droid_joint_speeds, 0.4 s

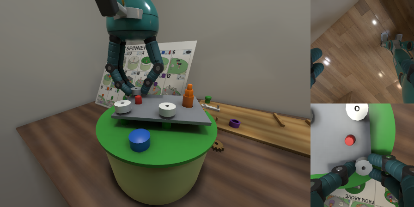R joints 99 47 -72 105 98 -90 17, 415 -59 157, -1 1 -100, 46 89 0, 16, tips 0 -17 145, 12 16 146, -12 16 146. L joints 90 128 -55 127 -56 101 -63, 233 419 302, 1 0 -100, -1 -100 0, 112, tips 0 65 146, 12 -64 147, -12 -64 147. Torso joints 478. Base. Head -18 24. Camera 196 -29 216, 87 -28 -41, -31 -95 0

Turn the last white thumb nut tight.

[0.05, 0.01, -0.06, 0.01, 0.02, 0.04, 2.23, 0.99, 0.000, 0.000, 0.000, 0.000, 0.000, 0.000, 0.000, 0.000, 0.000, 0.00, 0.00, 0.00, 0.00, 0.00, 0.00, 0.00, 0.11, 0.000, 0.000, 0.000, 0.000, 0.000, 0.000, 0.000, 0.000, 0.000, 0.000, 0.000, 0.000, 0.000, 0.00, 0.00]
